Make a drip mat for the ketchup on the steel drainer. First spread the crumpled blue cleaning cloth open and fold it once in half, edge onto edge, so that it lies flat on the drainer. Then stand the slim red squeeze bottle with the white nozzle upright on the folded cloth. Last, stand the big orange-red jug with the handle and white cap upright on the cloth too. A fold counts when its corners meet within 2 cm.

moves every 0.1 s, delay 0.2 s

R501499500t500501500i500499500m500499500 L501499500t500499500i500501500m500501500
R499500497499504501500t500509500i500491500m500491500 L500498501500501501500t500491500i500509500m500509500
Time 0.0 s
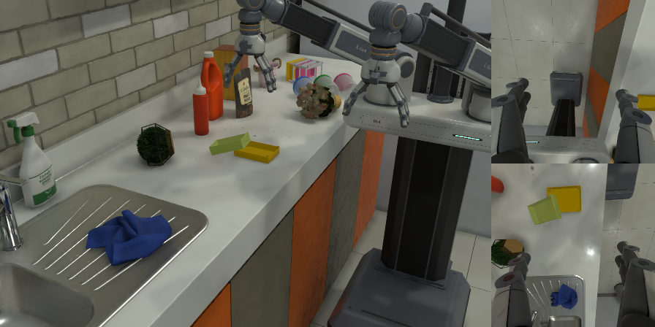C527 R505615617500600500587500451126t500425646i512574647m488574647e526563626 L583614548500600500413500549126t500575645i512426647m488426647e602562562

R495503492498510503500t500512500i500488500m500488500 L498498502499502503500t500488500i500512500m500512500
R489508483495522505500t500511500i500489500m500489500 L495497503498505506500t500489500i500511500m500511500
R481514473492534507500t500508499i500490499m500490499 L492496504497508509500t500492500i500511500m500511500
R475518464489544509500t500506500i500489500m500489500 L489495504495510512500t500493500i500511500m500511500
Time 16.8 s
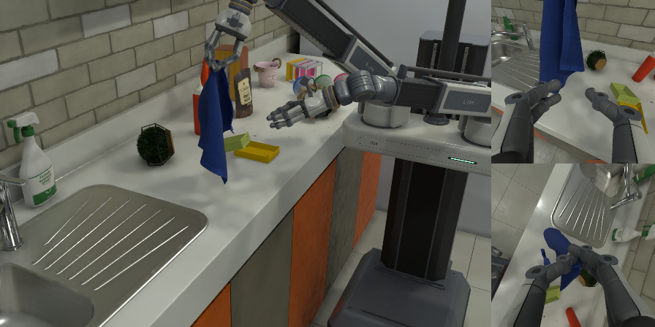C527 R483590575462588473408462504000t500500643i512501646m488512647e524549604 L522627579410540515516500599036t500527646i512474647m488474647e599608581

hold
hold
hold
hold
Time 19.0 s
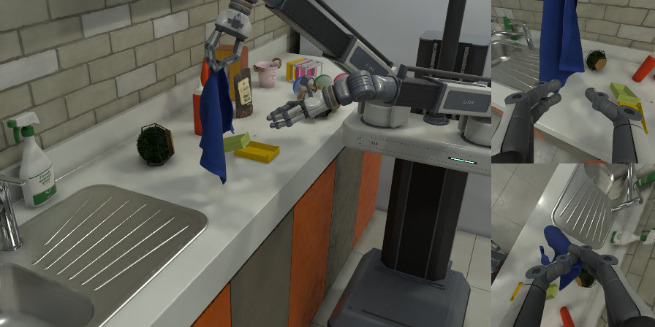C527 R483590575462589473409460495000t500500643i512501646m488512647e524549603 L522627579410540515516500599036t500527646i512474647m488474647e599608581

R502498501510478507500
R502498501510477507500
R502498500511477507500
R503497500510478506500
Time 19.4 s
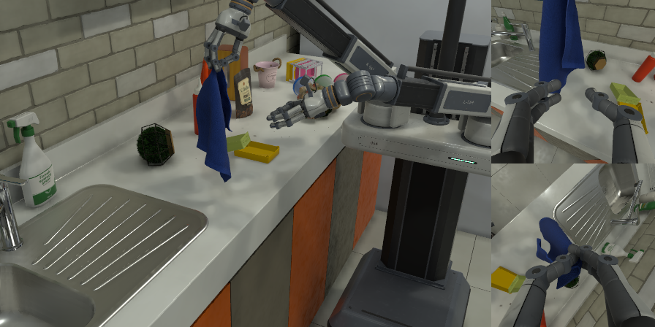C527 R483590576462589474418455464000t500500643i512501646m488512647e524549603 L522627579410540515516500599036t500527646i512474647m488474647e599608581

R503497500509480505500
R502498501507484505500
R502498501505489504500
R502498501503493502500
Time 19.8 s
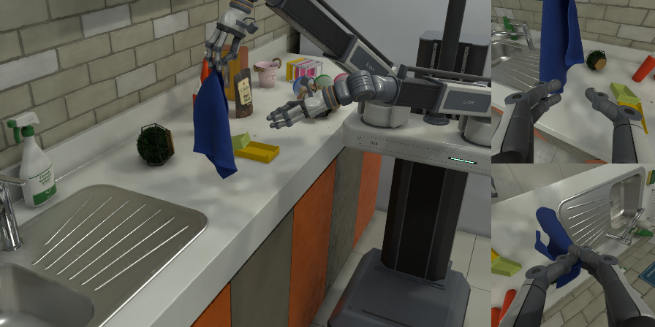C527 R484590575463589475435455439000t500500643i512501646m488512647e524548603 L522627579410540515516500599036t500527646i512474647m488474647e599608581

R502498500502496501500
hold
hold
hold
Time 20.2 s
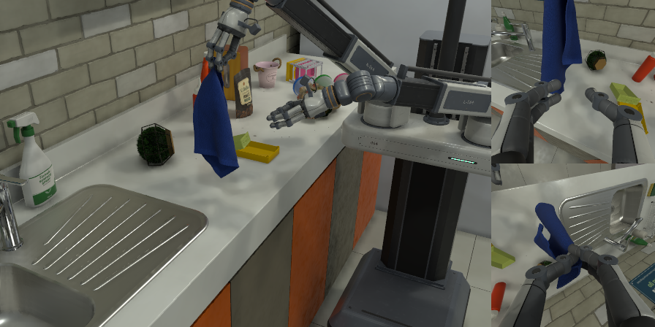C527 R484590575462589475444457429000t500500643i512501646m488512647e524548603 L522627579410540515516500599036t500527646i512474647m488474647e599608581

hold
hold
hold
hold
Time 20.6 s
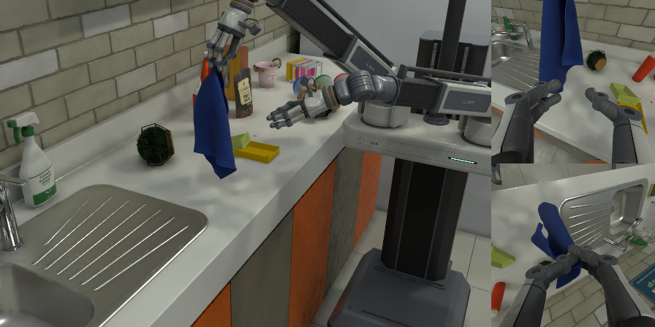C527 R484590575462589475444457429000t500500643i512501646m488512647e525548602 L522627579410540515516500599036t500527646i512474647m488474647e599608581

hold
hold
hold
hold
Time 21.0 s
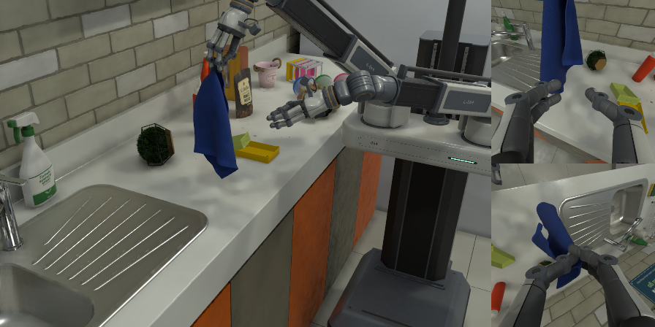C527 R484590575462589475444457429000t500500643i512501646m488512647e525548602 L522627579410540515516500599036t500527646i512474647m488474647e599608581

hold
hold
hold
hold
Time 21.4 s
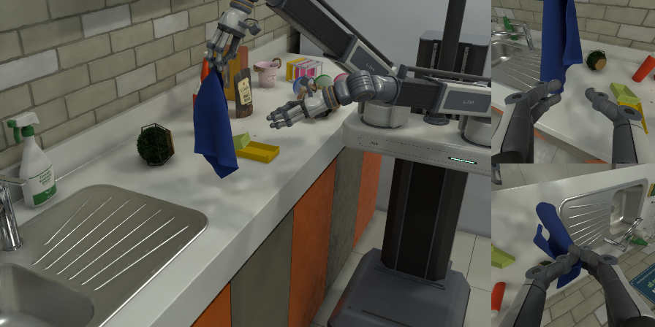C527 R484590575462589475444457429000t500500643i512501646m488512647e525548602 L522627579410540515516500599036t500527646i512474647m488474647e599608581

hold
hold
hold
hold
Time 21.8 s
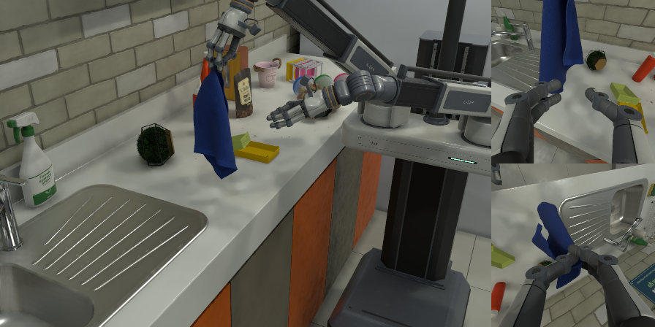C527 R484590575462589475444457429000t500500643i512501646m488512647e525548602 L522627579410540515516500599036t500527646i512474647m488474647e599608581

hold
hold
hold
hold
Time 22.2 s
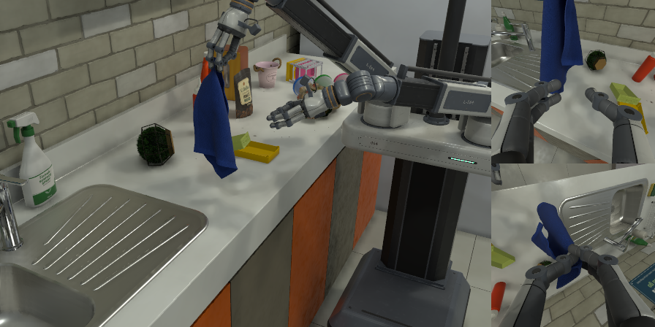C527 R484590575462589475444457429000t500500643i512501646m488512647e525548602 L522627579410540515516500599036t500527646i512474647m488474647e599608581

hold
hold
hold
hold
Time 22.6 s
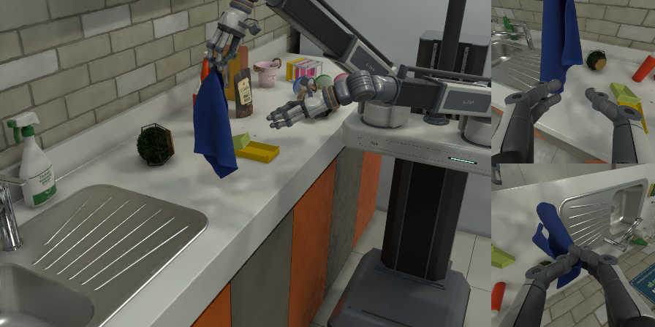C527 R484590575462589475444457429000t500500643i512501646m488512647e525548602 L522627579410540515516500599036t500527646i512474647m488474647e599608581

hold
R502500501499499499500 L501500501
R502502502497499497500 L501501501
R502505503495498495500 L501503501
